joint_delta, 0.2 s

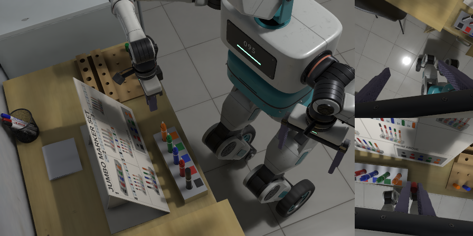R joints 99 38 -86 108 -80 97 -93, 416 -142 174, -1 -1 -100, -27 -96 1, 17. L joints 160 78 -115 128 -51 115 -105, 249 330 306, 0 0 -100, 33 -94 0, 128. Torso joints 277. Base. Camera 820 625 1398, -30 -46 -84, -79 61 -6

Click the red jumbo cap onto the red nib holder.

R501411505439498496527483 L500501500500500500499500 B500500500
